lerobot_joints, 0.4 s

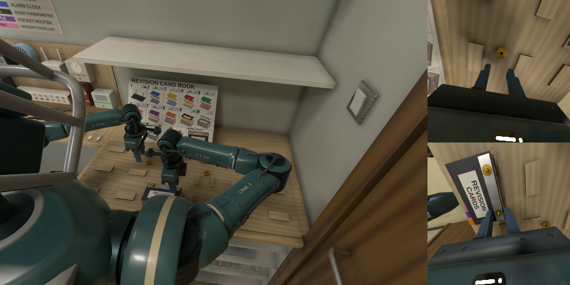R joints 82 44 -89 121 -97 89 -11, 368 -141 75, -1 0 -100, 100 -3 -1, 26. L joints 79 15 -84 75 -102 90 -32, 519 40 54, 0 0 -100, -100 3 0, 36. Torso joints 346. Base. Camera -96 -286 700, 76 3 -65, 9 -99 6
{"right_j1.pos": 82.2, "right_j2.pos": 44.0, "right_j3.pos": -89.1, "right_j4.pos": 121.5, "right_j5.pos": -96.7, "right_j6.pos": 89.1, "right_j7.pos": -10.8, "right_grip.pos": 23, "left_j1.pos": 78.8, "left_j2.pos": 14.6, "left_j3.pos": -83.8, "left_j4.pos": 74.8, "left_j5.pos": -101.6, "left_j6.pos": 90.5, "left_j7.pos": -32.0, "left_grip.pos": 33, "t1.pos": 346.5, "forward.pos": 0.0, "left.pos": 0.0, "turn_left.pos": 0.0}

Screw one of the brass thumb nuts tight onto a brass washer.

{"right_j1.pos": 82.8, "right_j2.pos": 44.1, "right_j3.pos": -88.6, "right_j4.pos": 121.5, "right_j5.pos": -96.0, "right_j6.pos": 89.5, "right_j7.pos": -10.9, "right_grip.pos": 33, "left_j1.pos": 78.8, "left_j2.pos": 14.6, "left_j3.pos": -83.8, "left_j4.pos": 74.8, "left_j5.pos": -101.6, "left_j6.pos": 90.5, "left_j7.pos": -32.0, "left_grip.pos": 33, "t1.pos": 346.6, "forward.pos": -0.2, "left.pos": -0.2, "turn_left.pos": 0.0}
